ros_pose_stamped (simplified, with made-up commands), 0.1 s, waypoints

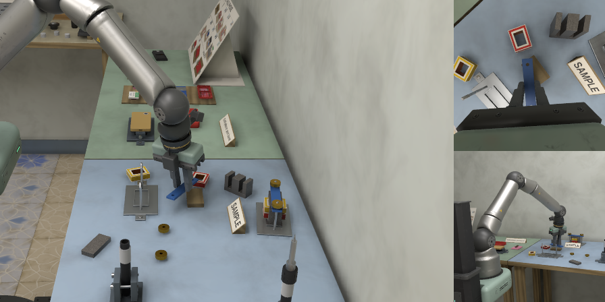R 586 -176 55, 14 18 -97, 84 -54 2, 21. Base. Camera 521 -1329 746, 13 88 -46, 99 -11 6
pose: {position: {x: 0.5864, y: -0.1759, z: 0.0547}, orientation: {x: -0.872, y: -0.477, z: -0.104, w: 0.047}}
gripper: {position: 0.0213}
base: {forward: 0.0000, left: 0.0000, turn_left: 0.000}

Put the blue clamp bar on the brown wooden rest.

pose: {position: {x: 0.5985, y: -0.1792, z: 0.0556}, orientation: {x: -0.809, y: -0.575, z: -0.102, w: 0.064}}
gripper: {position: 0.0001}
base: {forward: 0.0000, left: 0.0004, turn_left: 0.000}
